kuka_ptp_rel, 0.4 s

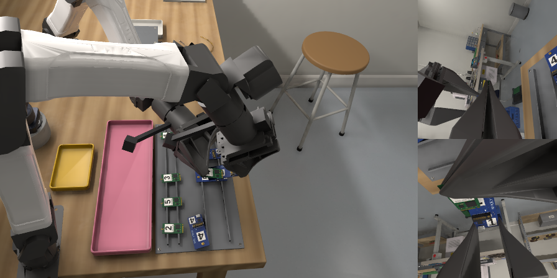R joints 12 6 100 43 101 17, 445 -241 930, 54 -8 -84, 15 99 0, 29. L joints 54 41 105 -52 83 94, 371 -238 924, 49 -87 -6, -9 2 -100, 1. Camera 271 -613 1466, 18 63 -76, 98 -18 8

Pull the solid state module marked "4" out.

R: PTP_REL {A1 -0.25, A2 0.00, A3 -0.65, A4 -5.91, A5 1.27, A6 0.22}
R: GRIP(18.7)
L: PTP_REL {A1 2.74, A2 0.00, A3 0.00, A4 -0.60, A5 -3.96, A6 0.16}
L: GRIP(0.0)
